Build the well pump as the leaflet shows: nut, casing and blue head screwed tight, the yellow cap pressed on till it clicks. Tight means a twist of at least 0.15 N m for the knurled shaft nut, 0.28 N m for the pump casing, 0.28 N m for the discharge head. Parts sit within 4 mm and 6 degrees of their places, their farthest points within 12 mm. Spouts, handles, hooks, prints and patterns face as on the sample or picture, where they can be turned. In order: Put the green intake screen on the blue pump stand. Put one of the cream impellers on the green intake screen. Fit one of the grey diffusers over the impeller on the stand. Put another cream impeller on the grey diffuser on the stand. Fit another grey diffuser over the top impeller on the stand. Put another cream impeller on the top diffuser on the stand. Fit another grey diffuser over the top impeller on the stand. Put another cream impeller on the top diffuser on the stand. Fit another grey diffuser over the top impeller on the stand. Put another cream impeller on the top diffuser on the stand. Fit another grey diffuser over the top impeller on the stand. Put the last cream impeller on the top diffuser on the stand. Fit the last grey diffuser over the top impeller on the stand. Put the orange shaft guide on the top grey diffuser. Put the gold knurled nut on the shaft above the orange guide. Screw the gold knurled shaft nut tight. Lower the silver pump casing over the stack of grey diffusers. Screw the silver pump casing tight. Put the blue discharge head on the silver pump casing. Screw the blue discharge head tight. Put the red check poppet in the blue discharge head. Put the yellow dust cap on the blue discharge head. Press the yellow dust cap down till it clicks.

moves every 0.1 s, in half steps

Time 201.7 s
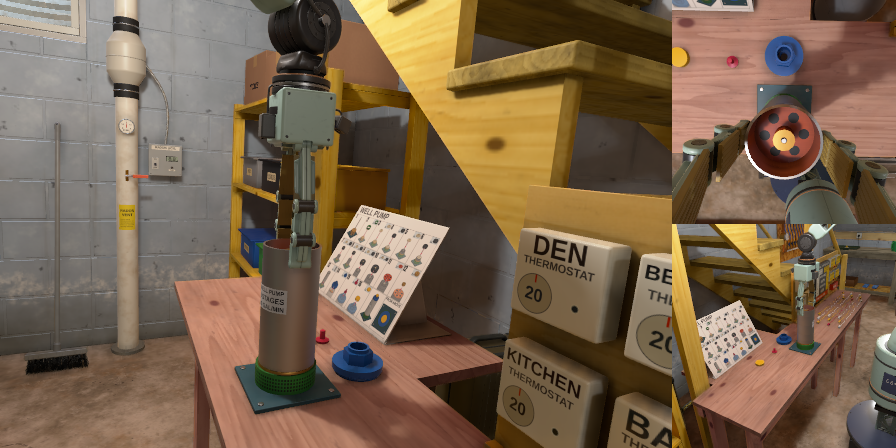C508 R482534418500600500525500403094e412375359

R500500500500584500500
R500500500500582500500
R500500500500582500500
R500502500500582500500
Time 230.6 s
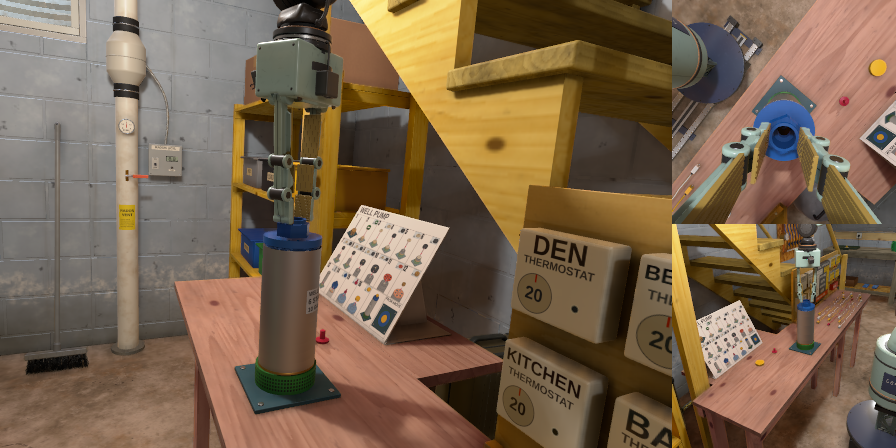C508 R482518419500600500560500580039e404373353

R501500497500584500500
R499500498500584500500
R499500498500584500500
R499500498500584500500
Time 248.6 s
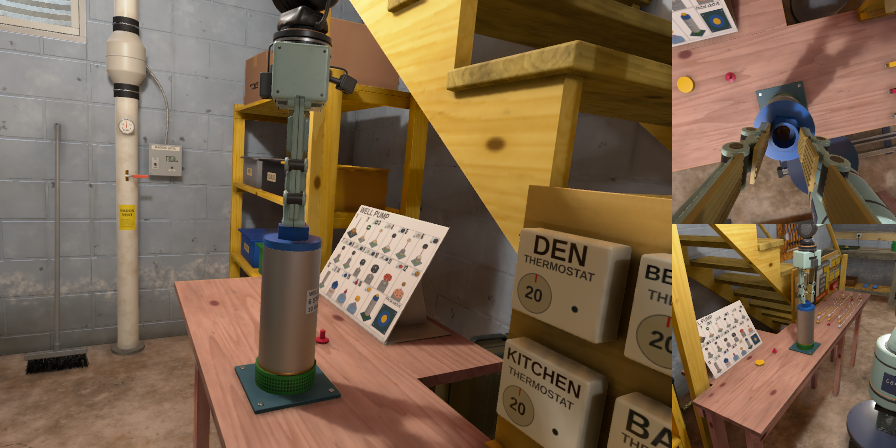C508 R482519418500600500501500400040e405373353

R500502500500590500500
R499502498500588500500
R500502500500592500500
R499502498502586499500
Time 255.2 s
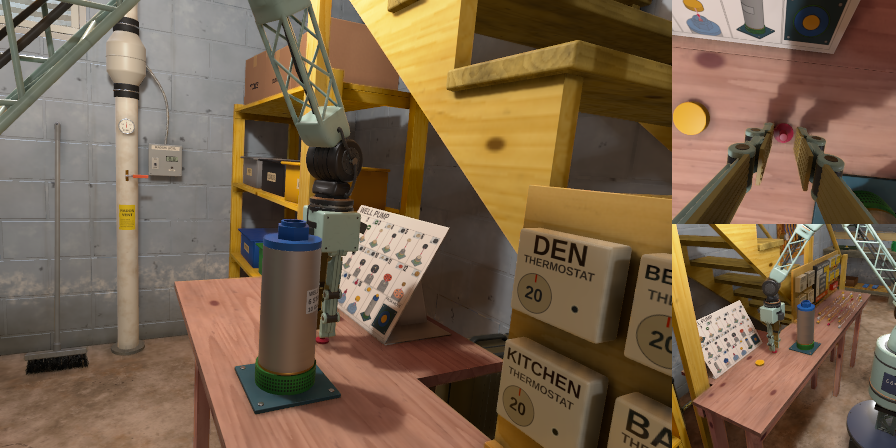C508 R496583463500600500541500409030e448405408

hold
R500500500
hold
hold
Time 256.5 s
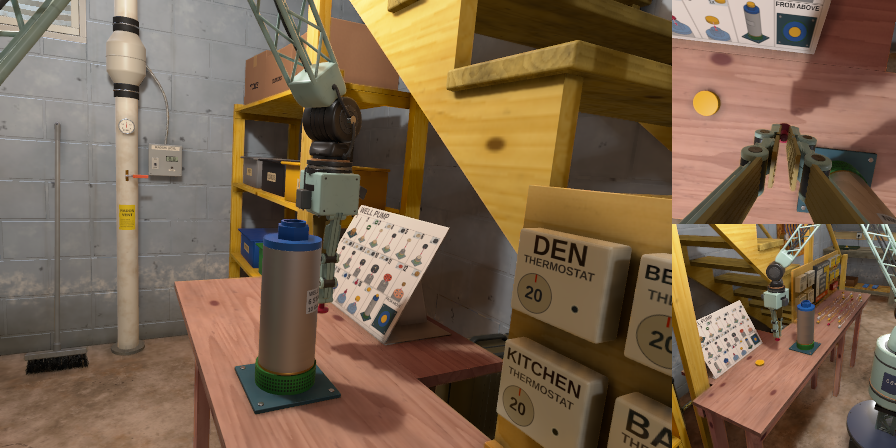C508 R495561456501600501541501409010e437393394

R483396448
R483396448
R484398449
R484398449
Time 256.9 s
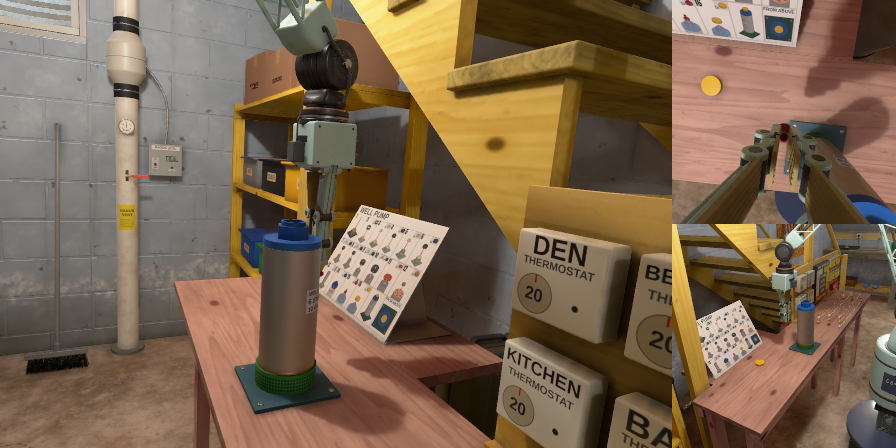C508 R491539446501600502541501409010e425383377

R484398449
R484396449
R483396448
R481404444
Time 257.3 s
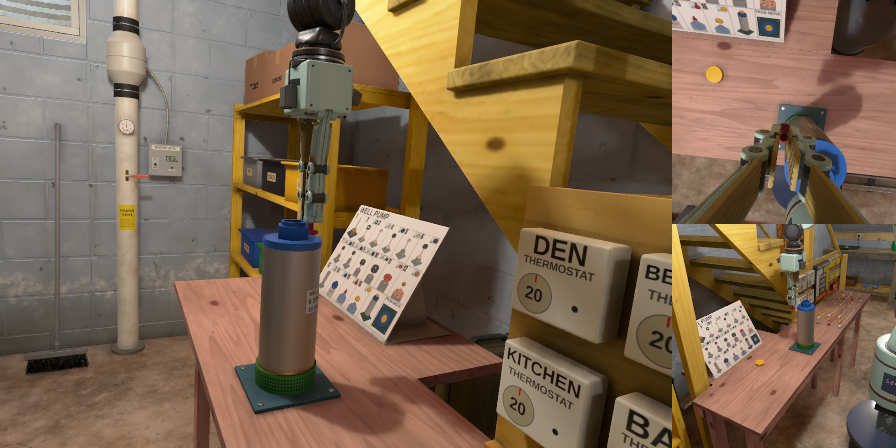C508 R488518435501600502541501409010e412376362

R477428431
R475458420
R481494435
R488516461
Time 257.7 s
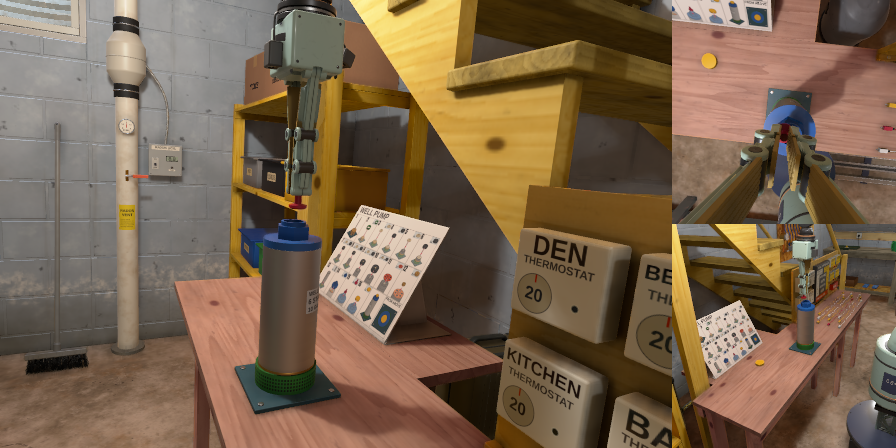C508 R483507420501600502541502409010e401372350

R497520486
hold
R500502500
hold
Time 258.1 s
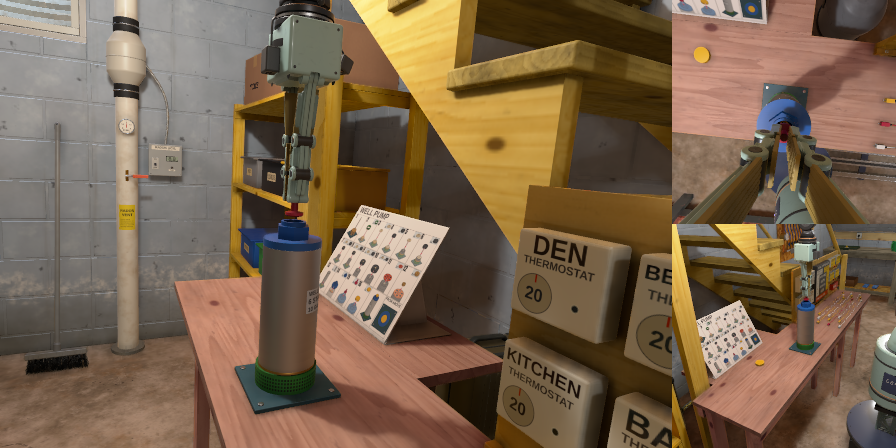C508 R482510419500600500541500409010e402373350

R500502500
R500508500
R500518500
R500524500
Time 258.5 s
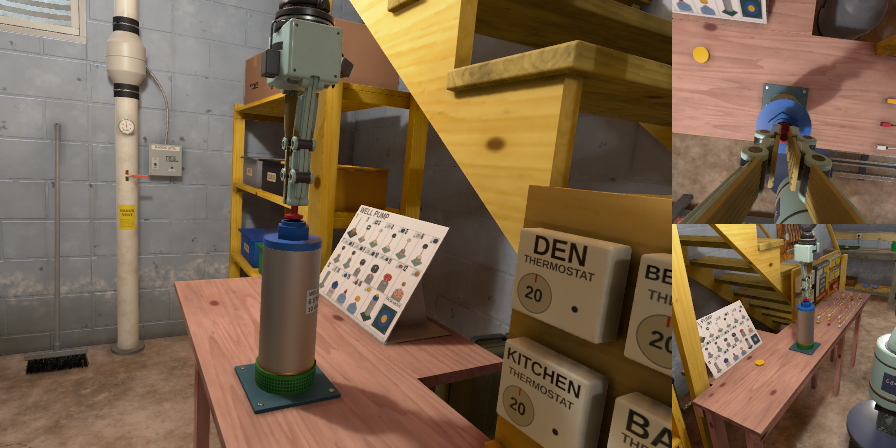C508 R482512418500600500541500409010e402373351

R500524500
R500524500
R500524500
R500518500
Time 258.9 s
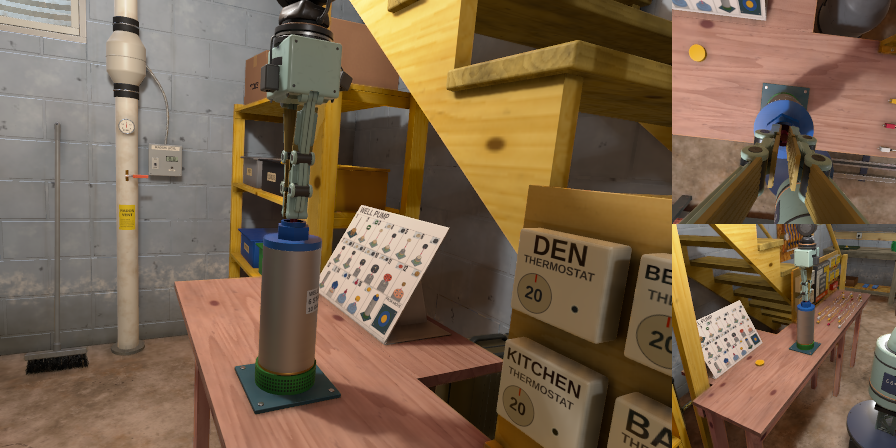C508 R482517418500600500541500409010e404373353

hold
hold
R500500500500500500510
hold
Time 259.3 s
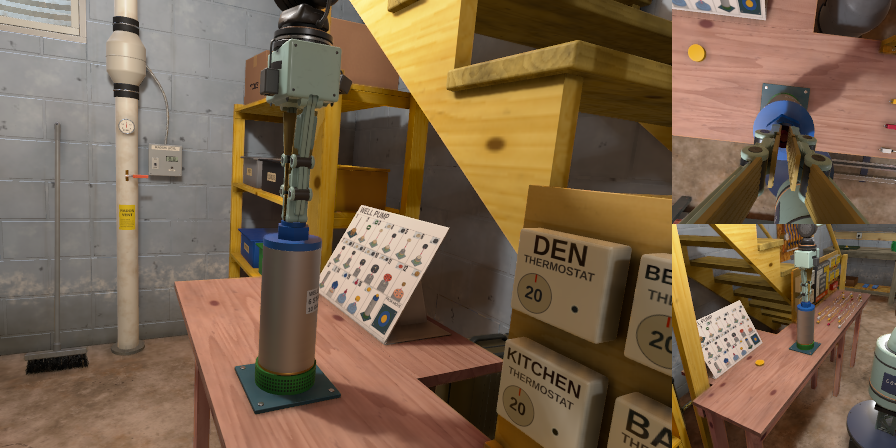C508 R482518418500600500541500409010e404373353

hold
hold
hold
hold
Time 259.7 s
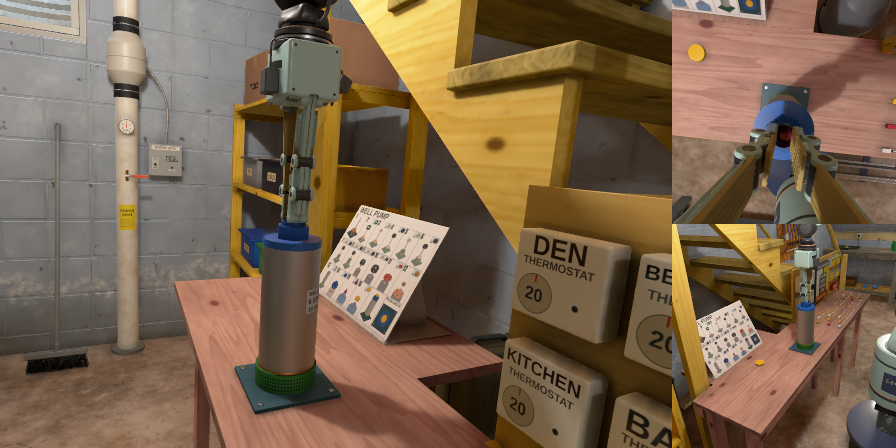C508 R482518418500600500541500409020e404373353

R512480505
R524462515
R542476541
R552512567500500500540
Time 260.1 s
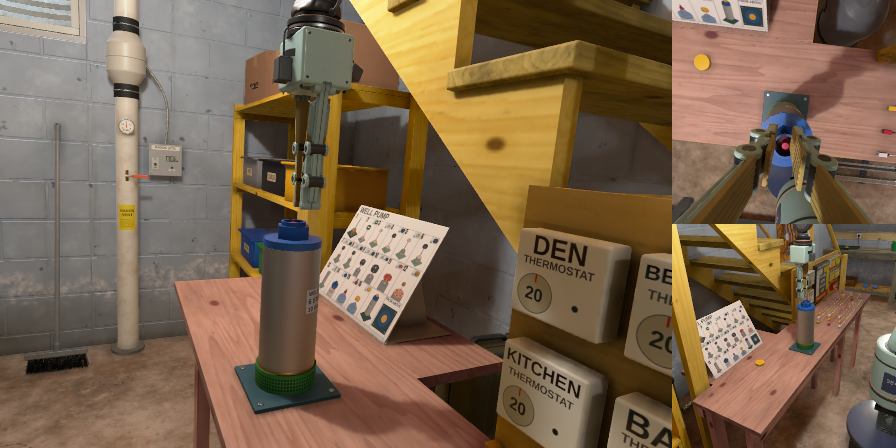C508 R488513424500600500541500409020e407374354

R539548586500500500540
R510566587500500500540
R494574591502500499540
R493578592
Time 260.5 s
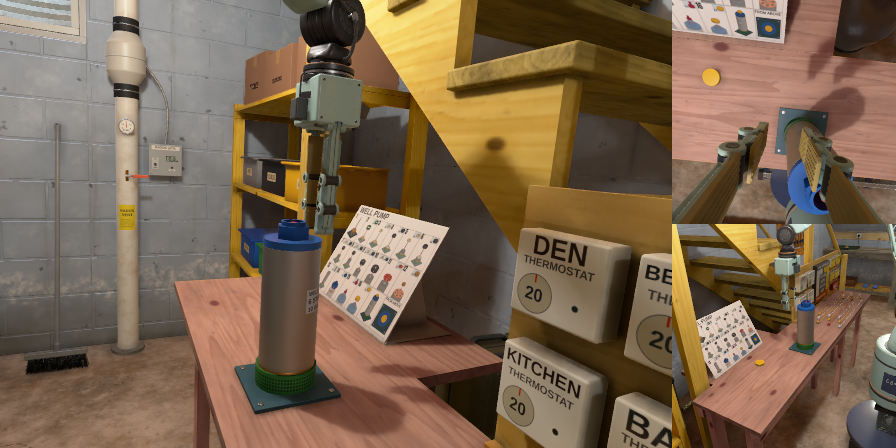C508 R491527442499600498541499409053e419379370

R492576591
R493576592
R493576592
R492576591
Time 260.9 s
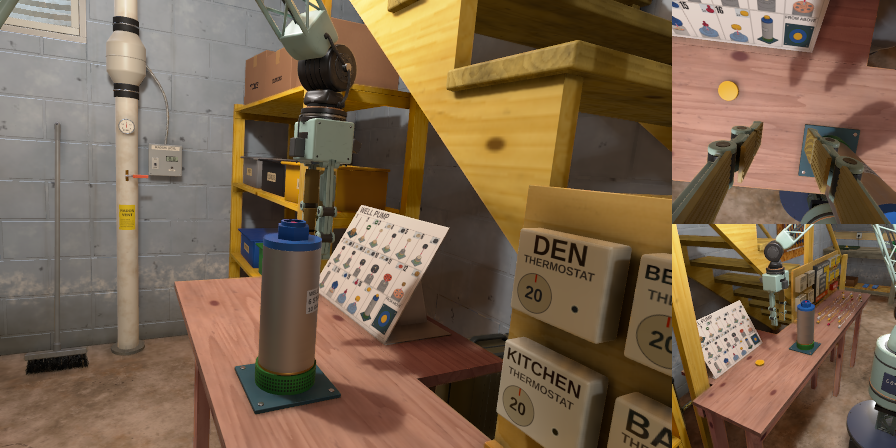C508 R489542461499600498541498409060e428387388

R492576591
R492576591
R492576591
R492576591
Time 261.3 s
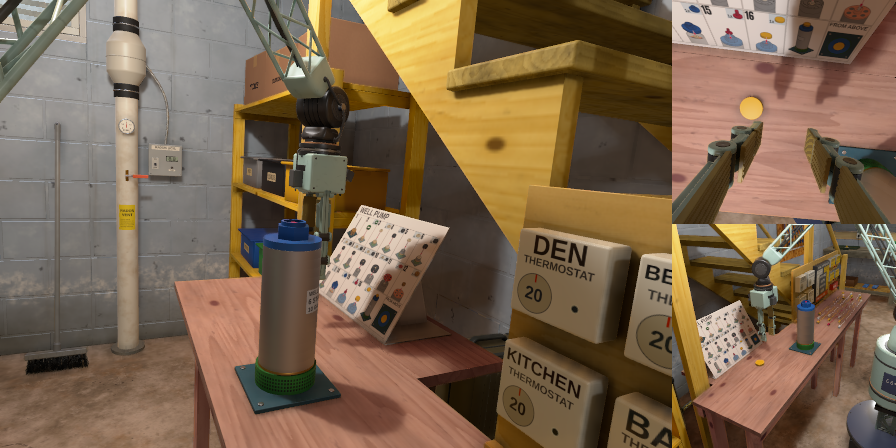C508 R488558480499600498541498409060e434397405

R494578587
R497576579
R500560559
R500540538
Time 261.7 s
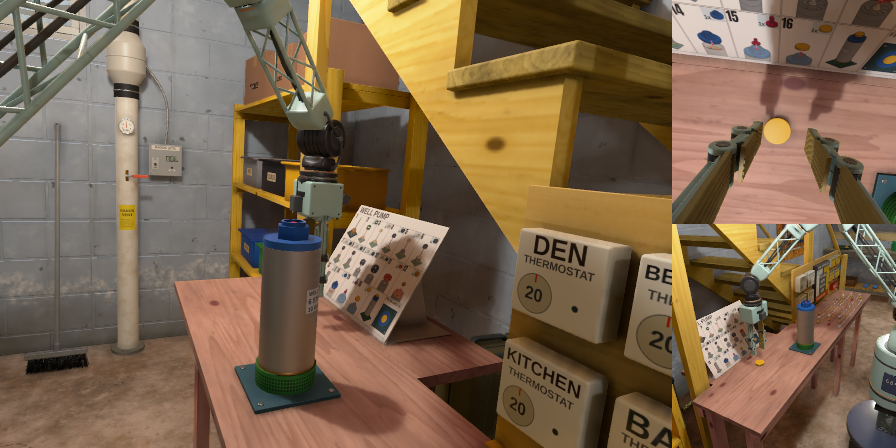C508 R487572494499600498541498409060e439408421

R500518516
R501508506
hold
R500500500502500499500
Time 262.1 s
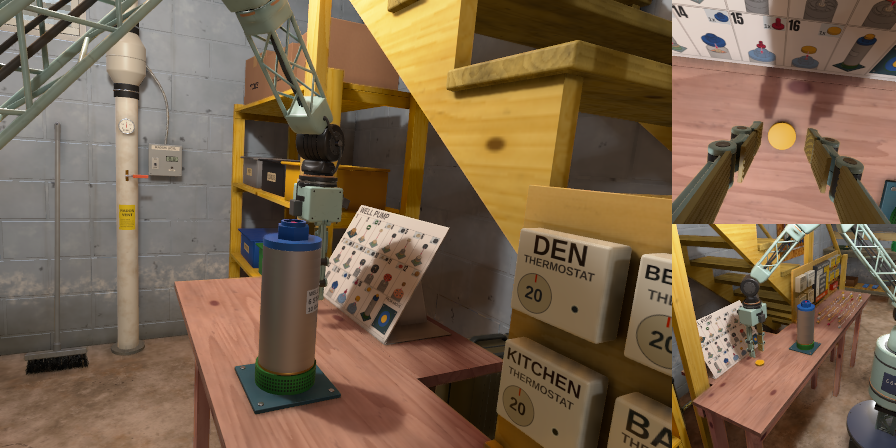C508 R487574495500600500541500409060e440410422

hold
hold
R494516497
R486530494
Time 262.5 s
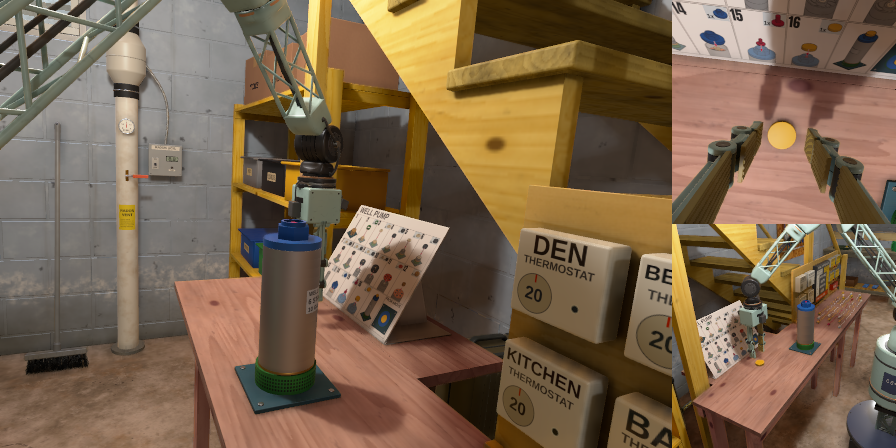C508 R486575495500600500541500409060e439410422

R483546493
R483550493
R489548497
R496536500500500500476
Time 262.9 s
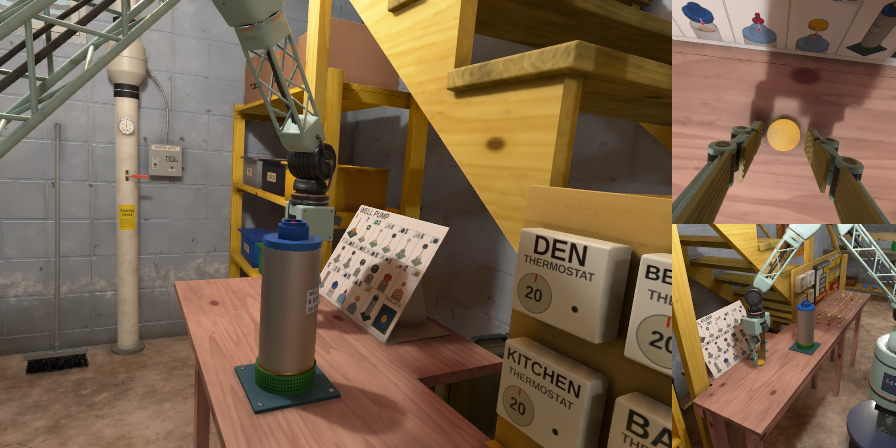C508 R483585494500600500541500409060e440413426

R500522500
hold
hold
hold
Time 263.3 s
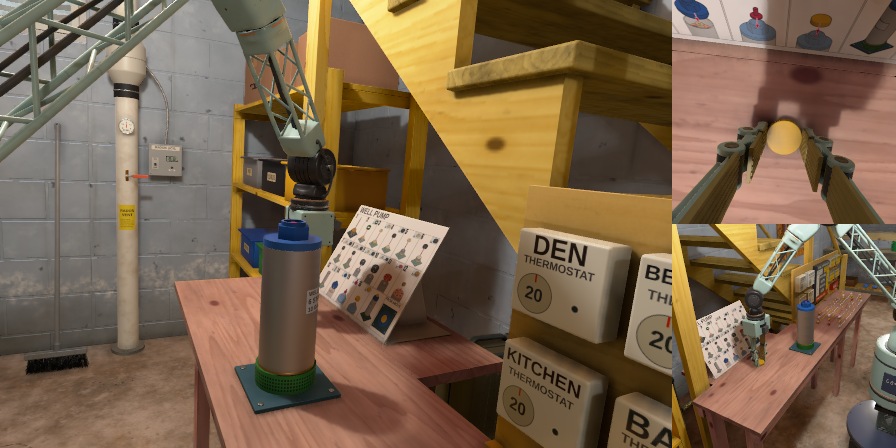C508 R483587494500600500541500409047e441415428

hold
hold
hold
R501476497
R500450491
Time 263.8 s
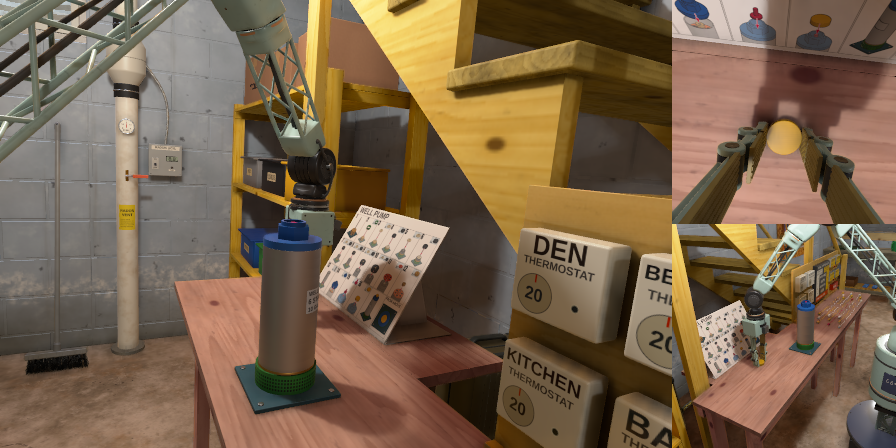C508 R484586494500600500541500409046e441414427

R498424471
R499416451
R499412435
R500416428
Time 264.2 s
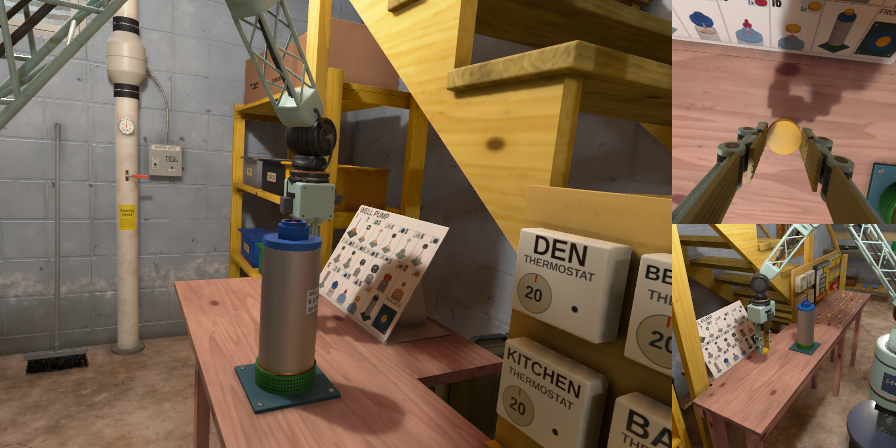C508 R483569485501600501541501409046e435402413

R498422424
R499420421
R500420423
R498420424
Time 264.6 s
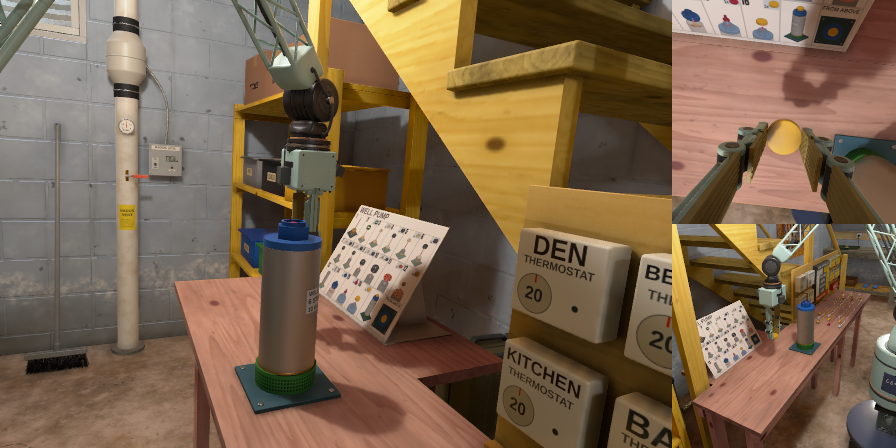C508 R483552469501600502541501409046e429390396

R499420426
R500420423
R501420425
R498420424
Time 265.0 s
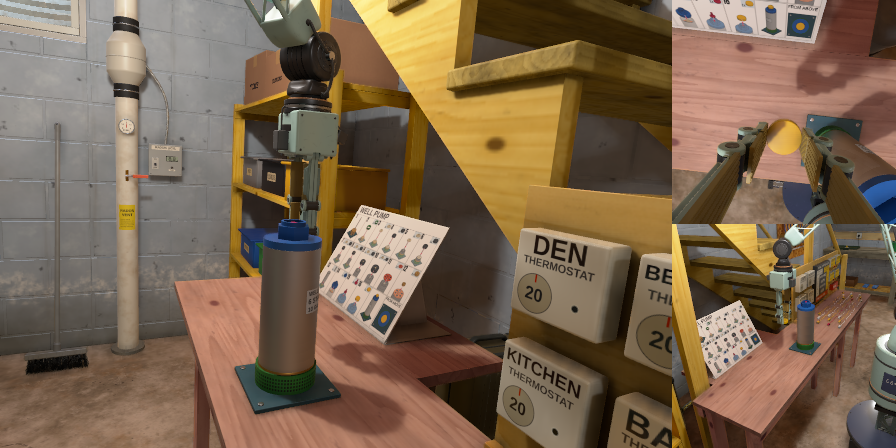C508 R483535453500600502541501409046e420382379

R500420423
R500420423
R500422423
R500428420
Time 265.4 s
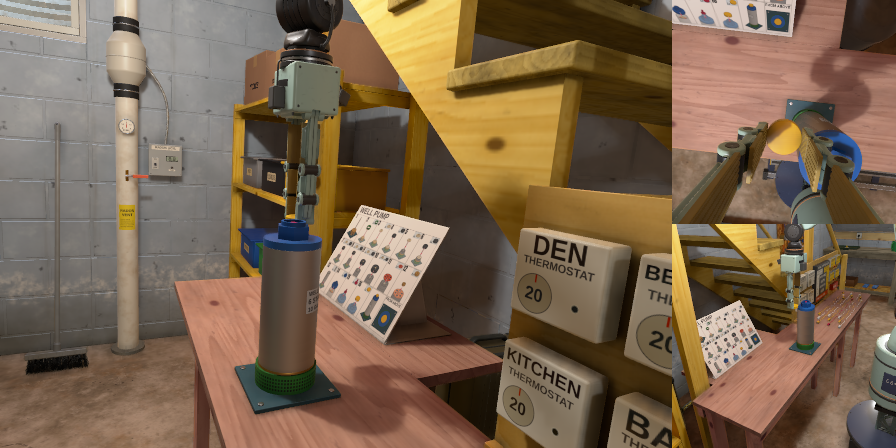C508 R482521439500600502541502409046e410376362

R500450411
R499476410
R500504432
R501518463
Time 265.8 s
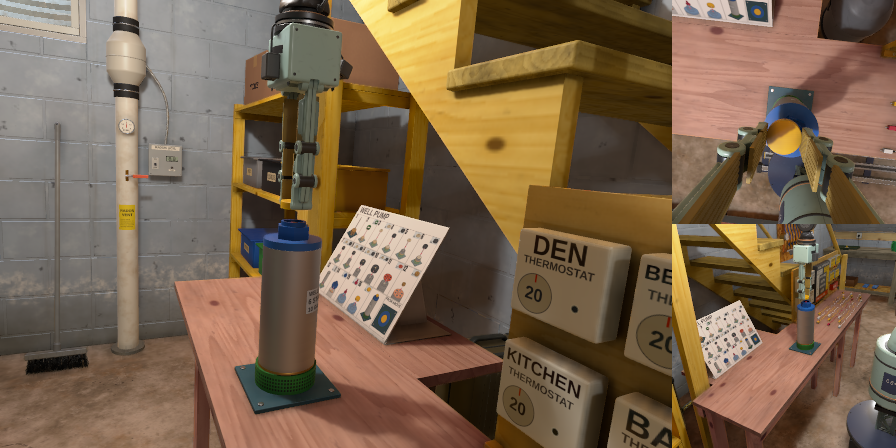C508 R482512420500600502541502409046e402373351

R502520487
R501508497
hold
hold
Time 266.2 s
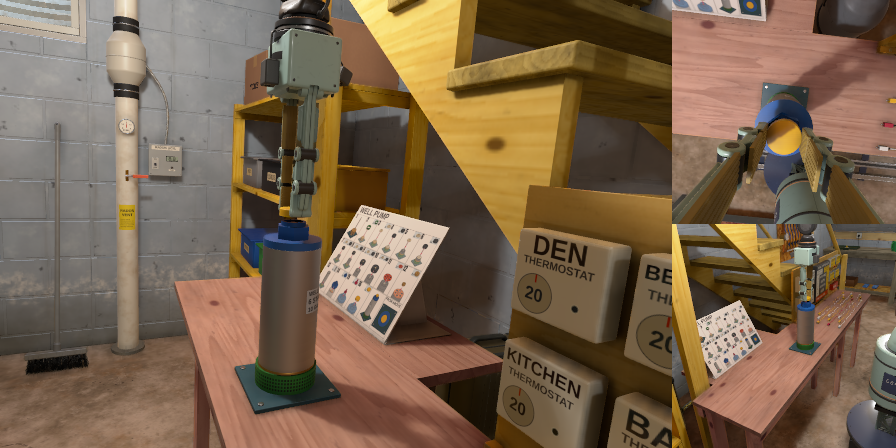C508 R482514418500600500541500409046e403373352

R500508500
R500518500
R500522500
R500520500
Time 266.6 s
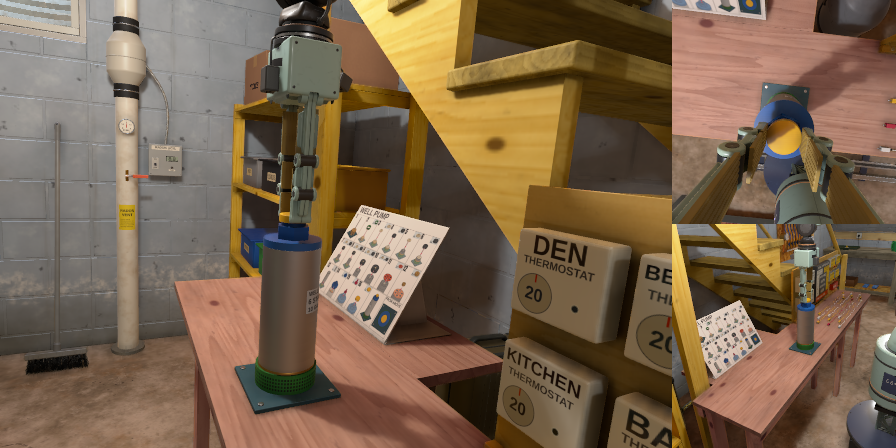C508 R482517418500600500541500409046e405373353

R500518500
R500522500
R500528500
R500534500
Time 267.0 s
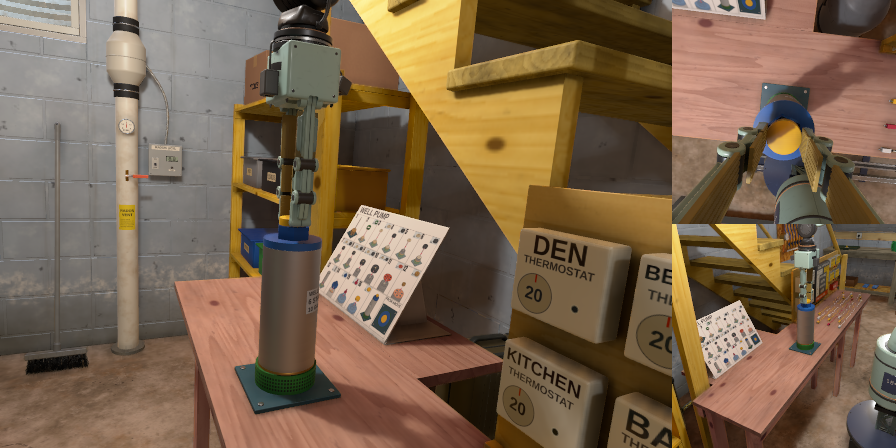C508 R482518418500600500541500409046e405373353

hold
R500532500
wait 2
R500520500
R500510500
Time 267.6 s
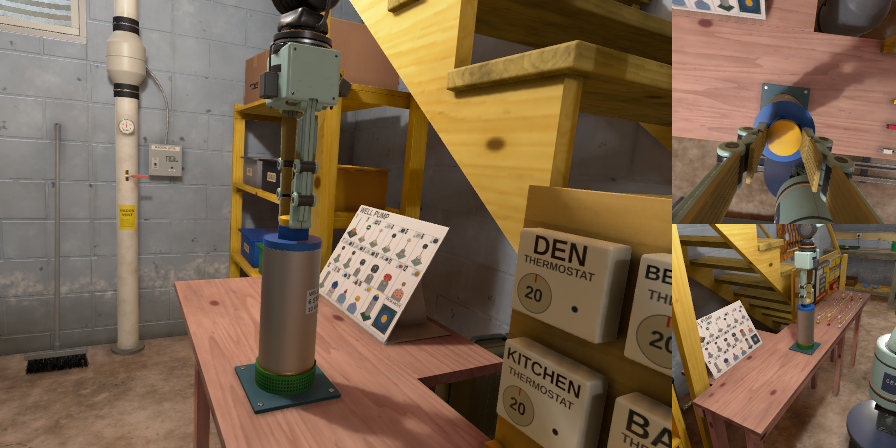C508 R482519418500600500541500409046e405373353

R500504500
R500498500
R500496500
hold
